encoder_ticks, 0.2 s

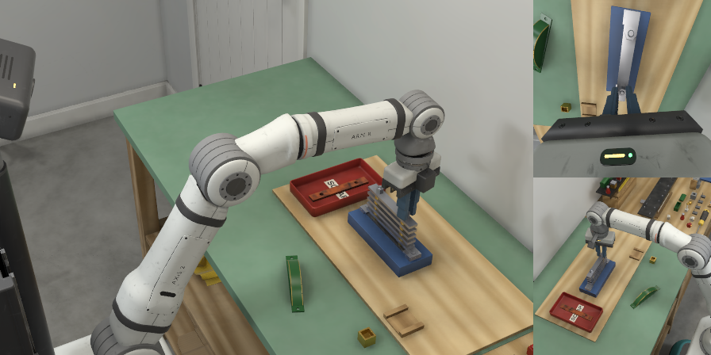R joints 3 25 70 0 85 74, 635 -28 130, 0 0 -100, 97 23 0, 13. Torso joints 294. Base. Camera -149 -980 1154, 36 70 -62, 89 -46 -1
2080,2333,2848,2048,3012,2891,13,294,0,0,2048

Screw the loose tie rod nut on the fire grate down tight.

2079,2333,2849,2048,3011,3239,0,294,0,0,2048
